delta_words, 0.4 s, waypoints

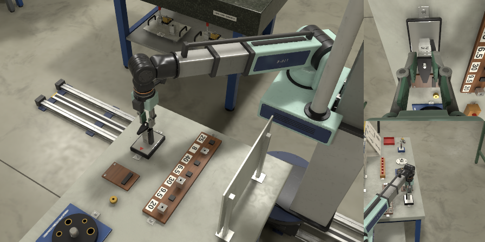R -122 937 845, 0 100 0, 85 0 -52, 23. Base. Camera 1057, 0 74 67, 100 1 0

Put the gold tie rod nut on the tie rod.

R up 1 near 1 tipaway 0 open 16 B500500500
